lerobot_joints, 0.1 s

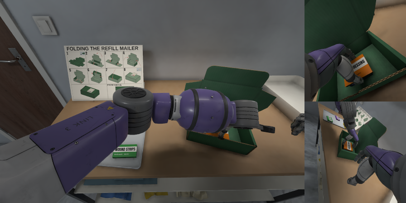R joints 89 77 -61 76 123 -74 -70, 482 -418 134, 4 8 -100, 46 88 9, 64, tips 15 7 124, 21 86 126, 4 86 126, -13 88 121. L joints 100 -9 -92 70 39 -78 82, 535 -182 34, -2 0 -100, -100 5 2, 70, tips 15 -3 125, 21 -88 125, 4 -88 125, -12 -88 121. Torso joints 433. Base. Head 14 42. Camera 167 20 472, 72 18 -67, 24 -97 0
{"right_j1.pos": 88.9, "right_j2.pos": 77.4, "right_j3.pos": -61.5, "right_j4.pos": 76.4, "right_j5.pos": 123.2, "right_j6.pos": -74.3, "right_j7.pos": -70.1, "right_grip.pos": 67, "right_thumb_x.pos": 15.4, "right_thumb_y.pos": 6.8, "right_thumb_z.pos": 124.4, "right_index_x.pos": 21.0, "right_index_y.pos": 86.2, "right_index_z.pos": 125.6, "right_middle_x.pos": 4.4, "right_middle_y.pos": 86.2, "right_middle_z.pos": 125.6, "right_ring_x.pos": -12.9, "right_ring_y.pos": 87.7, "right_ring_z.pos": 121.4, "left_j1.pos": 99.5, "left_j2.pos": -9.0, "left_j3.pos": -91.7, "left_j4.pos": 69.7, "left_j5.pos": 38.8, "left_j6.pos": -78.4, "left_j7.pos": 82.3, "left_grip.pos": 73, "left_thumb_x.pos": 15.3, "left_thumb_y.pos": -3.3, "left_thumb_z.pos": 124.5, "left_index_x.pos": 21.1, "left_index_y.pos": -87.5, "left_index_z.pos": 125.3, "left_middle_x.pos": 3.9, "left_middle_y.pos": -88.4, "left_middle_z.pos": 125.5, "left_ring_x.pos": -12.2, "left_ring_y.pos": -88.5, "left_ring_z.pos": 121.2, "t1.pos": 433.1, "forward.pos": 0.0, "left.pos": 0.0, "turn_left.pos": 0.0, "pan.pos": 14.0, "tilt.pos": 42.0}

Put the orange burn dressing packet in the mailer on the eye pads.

{"right_j1.pos": 88.9, "right_j2.pos": 77.4, "right_j3.pos": -61.5, "right_j4.pos": 76.4, "right_j5.pos": 123.2, "right_j6.pos": -74.3, "right_j7.pos": -70.1, "right_grip.pos": 67, "right_thumb_x.pos": 15.4, "right_thumb_y.pos": 6.8, "right_thumb_z.pos": 124.3, "right_index_x.pos": 21.0, "right_index_y.pos": 86.3, "right_index_z.pos": 125.6, "right_middle_x.pos": 4.4, "right_middle_y.pos": 86.3, "right_middle_z.pos": 125.6, "right_ring_x.pos": -12.9, "right_ring_y.pos": 87.5, "right_ring_z.pos": 121.4, "left_j1.pos": 99.5, "left_j2.pos": -8.9, "left_j3.pos": -91.7, "left_j4.pos": 69.9, "left_j5.pos": 38.8, "left_j6.pos": -78.4, "left_j7.pos": 82.4, "left_grip.pos": 57, "left_thumb_x.pos": 15.8, "left_thumb_y.pos": -19.9, "left_thumb_z.pos": 124.4, "left_index_x.pos": 20.6, "left_index_y.pos": -78.2, "left_index_z.pos": 125.2, "left_middle_x.pos": 3.8, "left_middle_y.pos": -83.9, "left_middle_z.pos": 125.3, "left_ring_x.pos": -12.1, "left_ring_y.pos": -85.7, "left_ring_z.pos": 121.2, "t1.pos": 433.2, "forward.pos": 0.0, "left.pos": 0.0, "turn_left.pos": 0.0, "pan.pos": 13.9, "tilt.pos": 42.0}
